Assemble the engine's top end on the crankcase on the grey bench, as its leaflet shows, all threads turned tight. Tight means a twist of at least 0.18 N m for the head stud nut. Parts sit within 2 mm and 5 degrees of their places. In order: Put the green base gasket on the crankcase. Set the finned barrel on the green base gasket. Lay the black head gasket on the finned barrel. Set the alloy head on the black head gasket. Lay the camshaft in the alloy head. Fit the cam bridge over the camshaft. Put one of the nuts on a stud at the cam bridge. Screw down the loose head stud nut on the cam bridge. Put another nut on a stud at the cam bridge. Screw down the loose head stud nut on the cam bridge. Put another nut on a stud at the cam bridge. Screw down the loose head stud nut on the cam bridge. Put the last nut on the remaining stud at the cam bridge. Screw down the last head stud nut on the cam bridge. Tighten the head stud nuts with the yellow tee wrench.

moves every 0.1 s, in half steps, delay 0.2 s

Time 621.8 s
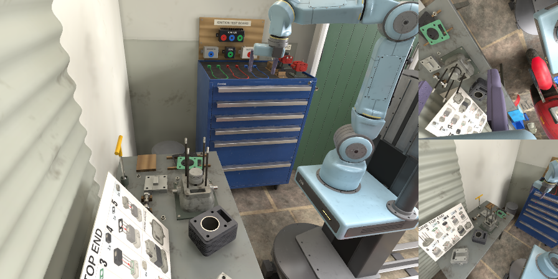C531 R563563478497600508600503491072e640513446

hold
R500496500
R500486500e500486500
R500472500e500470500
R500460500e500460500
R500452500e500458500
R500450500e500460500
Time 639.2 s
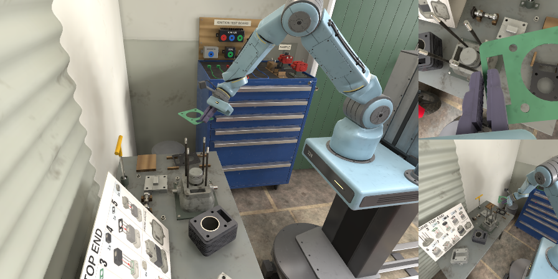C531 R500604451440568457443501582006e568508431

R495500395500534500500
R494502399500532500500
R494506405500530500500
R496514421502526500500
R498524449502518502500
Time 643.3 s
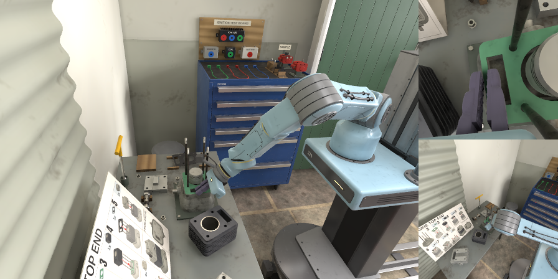C531 R498652414427568488481498598006e564552382

hold
R500500500504500500500
R500500502512500501500
R500488500514500502500
R500464500
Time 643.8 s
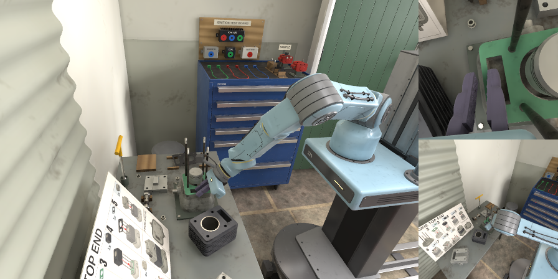C531 R498652414427568489482497598013e565552382

R500442502502500500500
R500424502
R502420498e526422517
R500418498500502500500e530418522
R504422497499508496500
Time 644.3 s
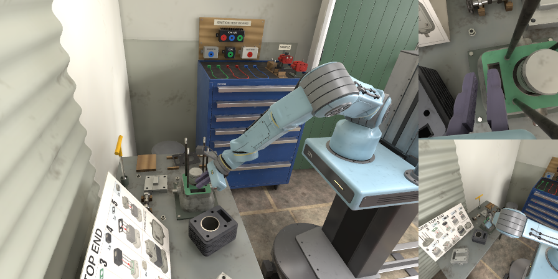C531 R498640414427568493481490598013e570543380

R511430491495512491500
R518448486492520485500
R525478481489530478500
R529508475487536474500
R533526474485538472500
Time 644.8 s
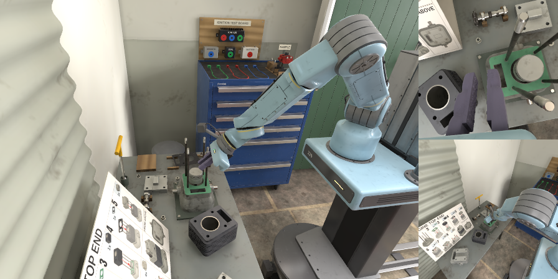C531 R501620412432573498494496600013e581518389

R535534476485540472500
R535538474485540472500
R538538472486540470500
R538536472486540470500
R538534470485540472500
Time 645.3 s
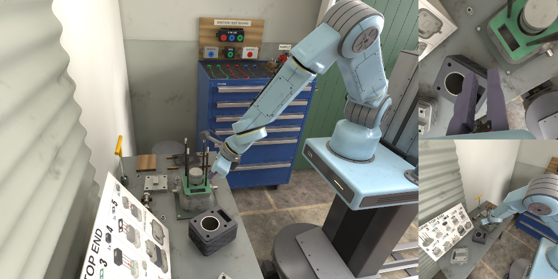C531 R511628405455589508530507595013e576515399

R538534470485538472500
R536536470485538472500
R536536472485538472500
R534532472487536474500
R527526477489530478500e476522515
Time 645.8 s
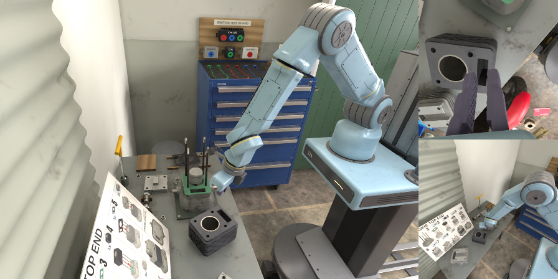C531 R521638396483598507565506576013e567519407

R520526482490522485540e479520509
R511528491495512491540
R504522497499506496540
R502512500498502498538
hold
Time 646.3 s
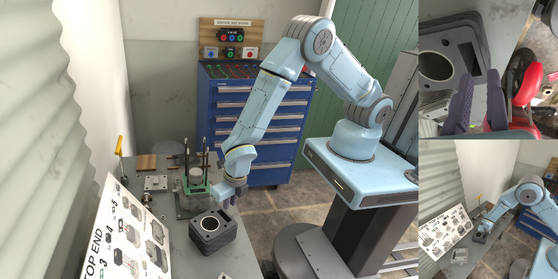C531 R526646392499600501580500560029e562524409

hold
hold
hold
hold
R500516500
R500534500502500500500
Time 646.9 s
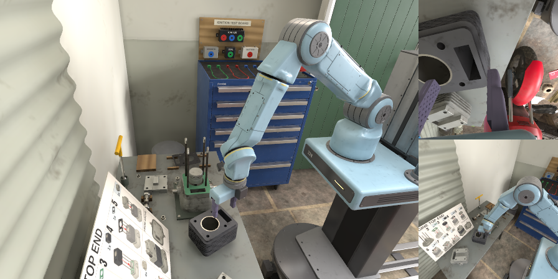C531 R527647392500600500580500560061e561525410

R500540500
R500536500
R500532502
R498528500500500500460
R496516498500500500460
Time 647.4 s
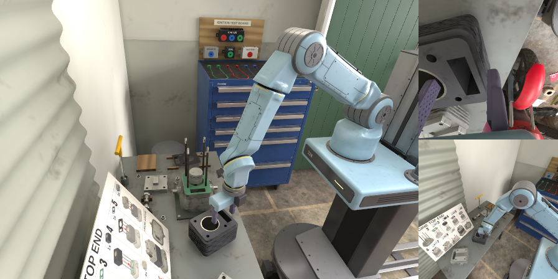C531 R527655392500600501580500560061e558532407

R495506495500500502460
R498500498500500500460
R498500500500500500490
R498500500500500500490
R498500500500500500490
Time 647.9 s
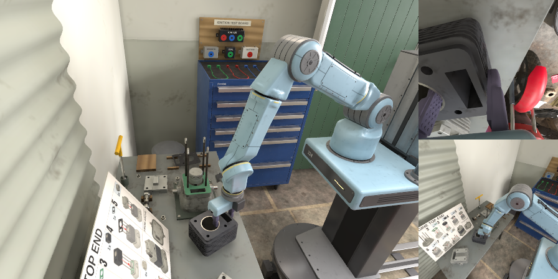C531 R526658391499600501580500560050e557534407

hold
hold
R500478498500504500500
R500454500500508500500
R494426497498520504500
R494398497495532507500
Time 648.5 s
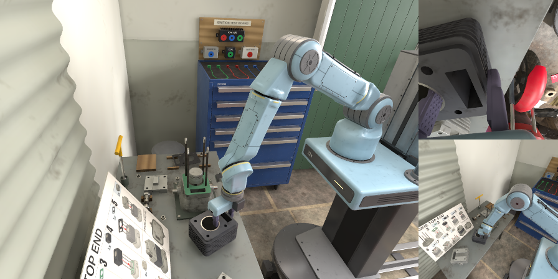C531 R526657391501600502581498559050e557533407

R496390498495542507500
R498390498497546508500
R498392500499548506500e561436497
R496390498497548506500e563438498
R498392498497548508500
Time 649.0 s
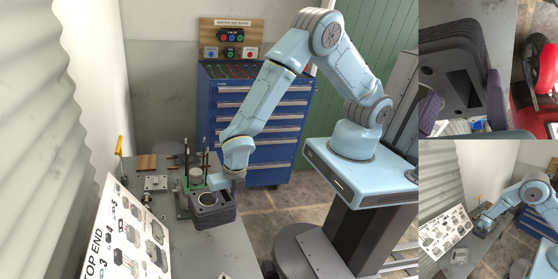C531 R526634391502600502595498530050e568517409

R496390500499548508500
R498390500499548506500
R496390498499548506500
R496390500501548506500
R494392501501548506500
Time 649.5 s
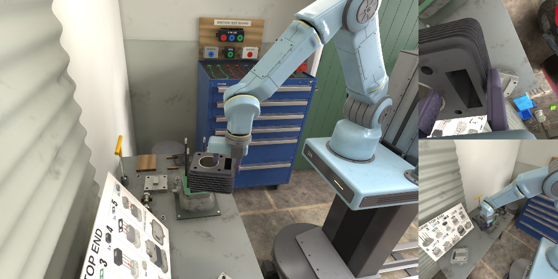C531 R526607391502600500598498483050e583503409

R482404512501550508500
R467420524501552506500
R445450542503552506500
R425478555503550506500
R418490562503550504500
